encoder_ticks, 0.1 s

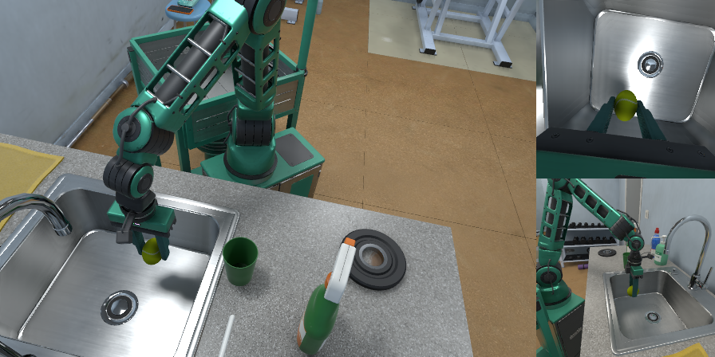R joints 30 15 -42 121 -16 46 -14, 466 -467 880, 0 0 -100, -70 -71 0, 48. Camera 957 -525 1658, -53 41 -74, 55 83 8
2386,2220,1572,3430,1869,2571,1885,48

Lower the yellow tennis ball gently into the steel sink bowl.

2410,2282,1585,3465,1843,2478,1881,44
